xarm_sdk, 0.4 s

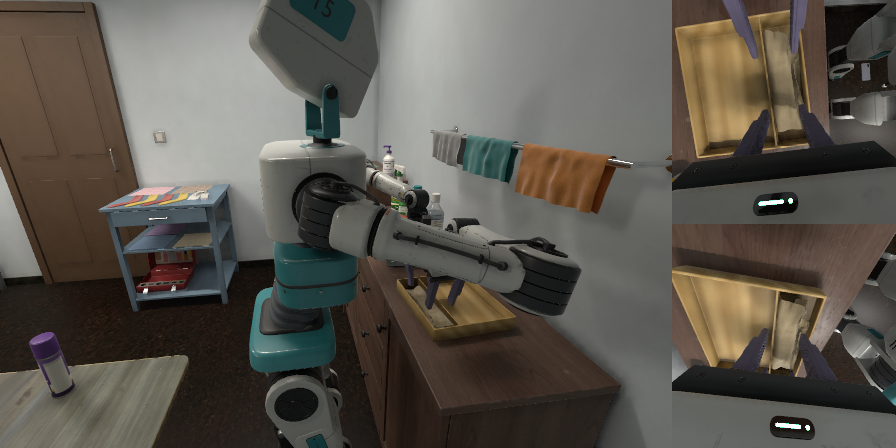R 387 -14 67, 2 31 -95, -100 -4 -3, 58. L 380 107 66, -1 -31 -95, -100 -5 3, 55. Base. Camera -10 -725 588, 14 93 -35, 99 -15 -2
right.set_servo_cartesian([386.9, -13.9, 66.8, -178.1, 18.1, -86.9])
right.set_gripper_position(384)
left.set_servo_cartesian([379.7, 106.6, 66.1, 178.5, -18.2, -86.6])
left.set_gripper_position(365)
base.move(0.0, 0.0, 0.0)

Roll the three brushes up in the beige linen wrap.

right.set_servo_cartesian([386.9, -55.4, 85.2, -175.6, 17.9, -87.6])
right.set_gripper_position(364)
left.set_servo_cartesian([383.2, 85.9, 64.5, 178.9, -14.0, -86.8])
left.set_gripper_position(384)
